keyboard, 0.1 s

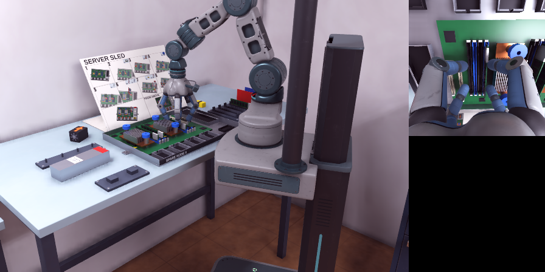R -101 532 1443, -1 100 -1, -100 -1 -1, 62, tips 0 -38 158, 43 0 158, 0 43 159, -38 0 158. Base. Camera 584, 0 39 92, 100 0 0

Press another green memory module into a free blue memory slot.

> d1 r1 w1 z10 middle 0 -1 0
